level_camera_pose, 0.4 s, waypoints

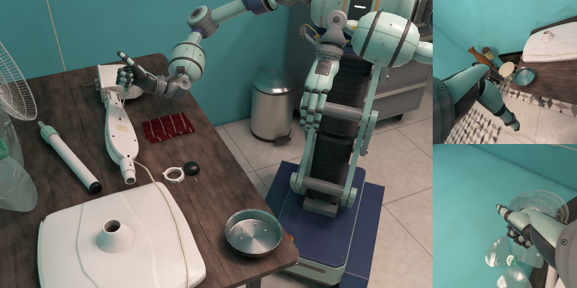R -302 718 1168, -56 -27 -78, -75 -24 62, 0, tips 69 93 80, 23 42 62, 5 39 57, -12 39 57. L 239 684 959, 0 100 0, 37 0 93, 96, tips 15 12 123, 21 -106 124, 4 -106 125, -13 -107 122. Camera 982, 0 64 77, 100 0 0
R424680542444473422425476562000t500500500i500500500m500500500r500500500 L560671490500600500537500593096t500500500i500500500m500500500r500500500

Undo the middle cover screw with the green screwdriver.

Rt495503500i500503495m500504496r500502496
